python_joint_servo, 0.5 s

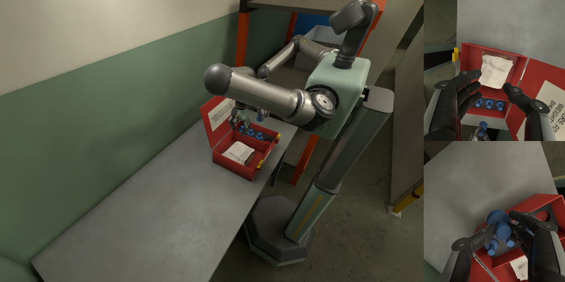R joints 94 44 -119 117 -69 -8 7, 421 -240 183, -3 -6 -100, -90 44 0, 13, tips 0 -4 142, 23 34 146, 0 27 147, -23 34 146. L joints 115 35 -115 132 -69 8 12, 395 146 320, 0 0 -100, 99 14 0, 39, tips 0 24 145, 23 -31 147, 0 -33 146, -23 -30 146. Torso joints 896. Base. Camera 33 907 1016, 42 -59 -69, -82 -57 -1
right.servo_j([1.641, 0.773, -2.076, 2.041, -1.208, -0.148, 0.119])
right.gripper.move(0.013)
right.move_thumb(0.000, -0.004, 0.142)
right.move_index(0.023, 0.034, 0.146)
right.move_middle(0.000, 0.027, 0.147)
right.move_ring(-0.023, 0.034, 0.146)
left.servo_j([2.011, 0.611, -2.015, 2.299, -1.200, 0.141, 0.206])
left.gripper.move(0.039)
left.move_thumb(0.000, 0.024, 0.145)
left.move_index(0.023, -0.031, 0.147)
left.move_middle(0.000, -0.033, 0.146)
left.move_ring(-0.023, -0.030, 0.146)
torso.move(0.896)
base.move(0.000, 0.000, 0.000)

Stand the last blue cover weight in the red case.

right.servo_j([1.616, 0.779, -2.043, 2.120, -1.209, -0.149, 0.496])
right.gripper.move(0.000)
right.move_thumb(0.000, 0.005, 0.138)
right.move_middle(0.000, 0.013, 0.143)
right.move_ring(-0.023, 0.033, 0.146)
left.servo_j([2.009, 0.610, -2.017, 2.299, -1.199, 0.137, 0.206])
left.move_middle(0.000, -0.032, 0.146)
torso.move(0.898)
